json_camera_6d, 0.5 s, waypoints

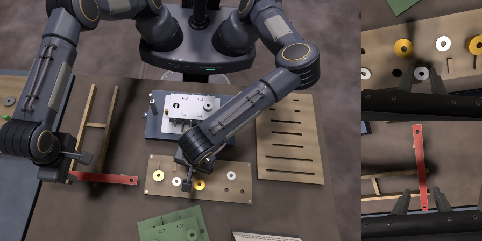R -287 127 663, 2 41 91, -9 91 -41, 46. L 40 149 787, 2 41 91, -94 -31 15, 31. Base. Camera 801, -2 -40 -91
{"right": {"position": [-0.287, 0.127, 0.663], "rotation": [0.995, 0.080, -0.053, -0.094, 0.908, -0.408], "gripper": 0.046}, "left": {"position": [0.040, 0.149, 0.787], "rotation": [-0.346, 0.860, -0.376, -0.938, -0.310, 0.154], "gripper": 0.031}, "base": [0.000, 0.000, 0.000]}

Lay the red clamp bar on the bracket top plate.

{"right": {"position": [-0.287, 0.127, 0.663], "rotation": [0.995, 0.080, -0.052, -0.094, 0.908, -0.408], "gripper": 0.046}, "left": {"position": [0.039, 0.140, 0.768], "rotation": [-0.354, 0.856, -0.377, -0.935, -0.320, 0.151], "gripper": 0.000}, "base": [0.000, 0.000, 0.000]}
